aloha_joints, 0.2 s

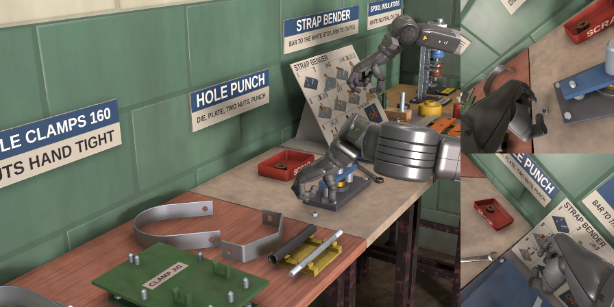R joints 141 69 -112 97 -90 73 -152, 529 -390 193, 0 0 -100, 100 0 0, 13, tips 17 27 106, 17 67 108, 6 44 74, -9 40 66, -21 39 59. L joints 114 33 -107 105 63 -68 80, 562 99 31, 0 0 -100, -100 0 0, 15, tips 18 -26 106, 17 -67 107, 6 -44 75, -10 -40 66, -21 -39 60. Torso joints 192. Base. Camera 247 1334 606, 37 -87 -33, -92 -38 -4
[1.987, 0.577, -1.871, 1.829, 1.099, -1.183, 1.394, 0.15, 0.018, -0.026, 0.106, 0.017, -0.067, 0.107, 0.006, -0.044, 0.075, -0.010, -0.040, 0.066, -0.021, -0.039, 0.060, 2.469, 1.199, -1.962, 1.694, -1.569, 1.271, -2.653, 0.13, 0.017, 0.027, 0.106, 0.017, 0.067, 0.108, 0.006, 0.044, 0.074, -0.009, 0.040, 0.066, -0.021, 0.039, 0.059, 0.192, 0.000, 0.000, 0.000]

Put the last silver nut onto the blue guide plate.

[1.958, 0.576, -1.881, 1.827, 1.065, -1.169, 1.410, 0.15, 0.017, -0.026, 0.106, 0.017, -0.067, 0.107, 0.006, -0.043, 0.074, -0.010, -0.040, 0.065, -0.021, -0.039, 0.060, 2.469, 1.199, -1.962, 1.693, -1.569, 1.271, -2.653, 0.13, 0.017, 0.027, 0.106, 0.017, 0.067, 0.108, 0.006, 0.044, 0.073, -0.009, 0.040, 0.065, -0.021, 0.039, 0.059, 0.192, 0.000, 0.000, 0.000]
